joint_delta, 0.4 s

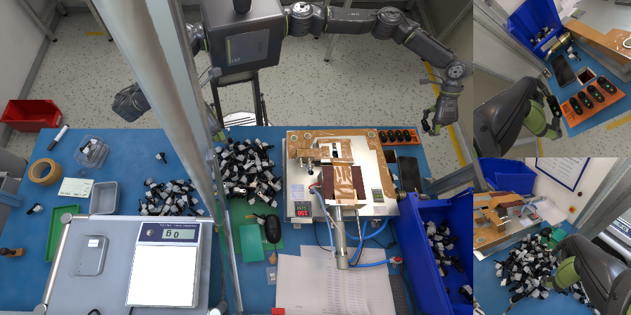R joints 69 53 -35 126 77 -94 58, 423 -167 246, -4 29 -96, 99 15 1, 34, tips 15 13 125, 15 80 126, 7 44 74, -10 40 66, -21 39 60. L joints 92 74 -93 51 113 -62 -43, 503 615 104, -3 3 -100, -97 25 4, 32, tips 15 -14 109, 16 -76 107, 7 -45 63, -10 -43 56, -22 -42 51. Torso joints 444. Base. Camera 865 -196 1014, -41 7 -91, 23 97 -3

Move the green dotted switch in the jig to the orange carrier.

R500501501500501500500499t500500500i500500500m500500500r500500500l500500500 L428487510463546547446485t500492499i501508498m500501501r500500500l500500500 B500500500
